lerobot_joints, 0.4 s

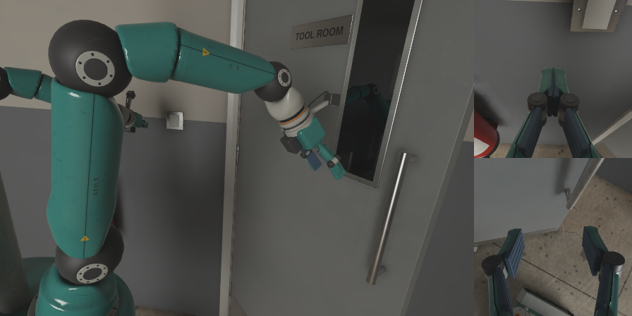R joints 50 -15 100 -28 42 16, 266 -633 1218, 26 -59 -76, -86 -50 9, 63. L joints -29 35 91 -108 37 104, 689 22 1194, 94 1 -34, 1 -100 -1, 0. Torso joints 566. Camera -288 -502 1400, 94 12 -30, 14 -99 5
{"right_j1.pos": 50.4, "right_j2.pos": -15.4, "right_j3.pos": 99.8, "right_j4.pos": -28.2, "right_j5.pos": 42.1, "right_j6.pos": 15.6, "right_grip.pos": 65, "left_j1.pos": -29.5, "left_j2.pos": 34.5, "left_j3.pos": 91.4, "left_j4.pos": -108.2, "left_j5.pos": 37.0, "left_j6.pos": 104.1, "left_grip.pos": 0, "t1.pos": 565.9}

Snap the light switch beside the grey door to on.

{"right_j1.pos": 57.0, "right_j2.pos": -9.0, "right_j3.pos": 98.5, "right_j4.pos": -39.0, "right_j5.pos": 29.7, "right_j6.pos": 35.3, "right_grip.pos": 62, "left_j1.pos": -29.8, "left_j2.pos": 51.5, "left_j3.pos": 80.0, "left_j4.pos": -135.8, "left_j5.pos": 47.5, "left_j6.pos": 128.0, "left_grip.pos": 0, "t1.pos": 565.9}
